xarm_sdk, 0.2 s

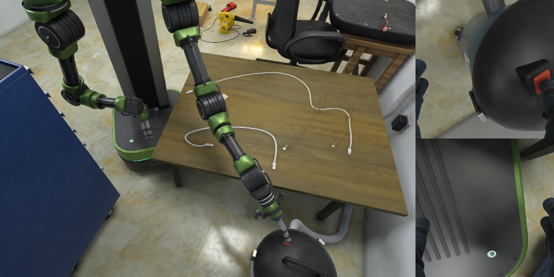R 154 -14 351, 7 12 -99, 99 -11 6, 126, tips 0 -75 146, 12 74 147, -12 74 147. L 829 393 414, 32 14 -94, 86 38 35, 126, tips 0 75 146, 12 -74 147, -12 -74 147. Camera 1017 81 1350, -57 16 -81, 26 97 0
right.set_servo_cartesian([154.5, -13.7, 351.2, 176.5, -7.4, 84.0])
right.set_gripper_position(850)
right.move_thumb(0.0, -74.9, 145.6)
right.move_index(11.5, 73.6, 146.7)
right.move_middle(-11.5, 73.6, 146.7)
left.set_servo_cartesian([828.9, 393.4, 414.1, 159.4, 0.2, 113.8])
left.set_gripper_position(850)
left.move_thumb(0.0, 74.8, 145.6)
left.move_index(11.5, -74.1, 146.5)
left.move_middle(-11.5, -74.1, 146.5)

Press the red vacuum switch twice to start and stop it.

right.set_servo_cartesian([154.5, -13.7, 351.3, 176.5, -7.4, 84.0])
left.set_servo_cartesian([832.2, 394.5, 436.4, 162.1, 0.0, 113.7])
left.set_gripper_position(772)
left.move_thumb(0.0, 57.3, 151.4)
